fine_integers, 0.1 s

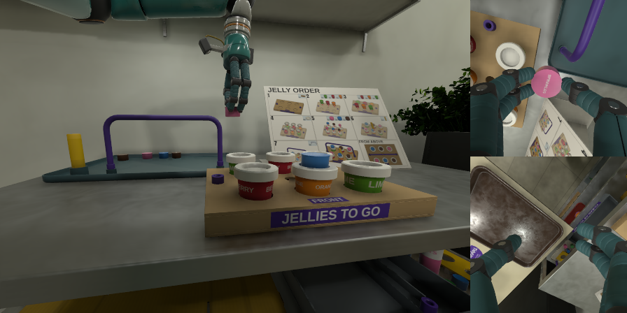R 420 -207 240, 0 0 -100, -1 100 0, 67, tips 0 -43 145, 12 42 146, -12 42 147. L 466 353 176, -6 4 -100, 47 88 1, 30, tips 0 23 145, 12 -24 147, -12 -24 146. Base. Head 43 9. Camera 164 63 122, 72 67 -16, 68 -73 0
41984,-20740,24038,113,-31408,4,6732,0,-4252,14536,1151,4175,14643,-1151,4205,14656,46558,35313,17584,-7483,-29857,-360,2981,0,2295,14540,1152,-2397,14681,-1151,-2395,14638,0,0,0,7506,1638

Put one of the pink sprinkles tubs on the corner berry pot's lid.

41996,-20735,24039,112,-31415,3,6780,0,-4280,14538,1151,4208,14645,-1151,4263,14655,43315,30892,16980,-7472,-29829,-251,1520,0,1597,14343,1152,-1816,14561,-1151,-1816,14471,-1,4,-1,7502,1638
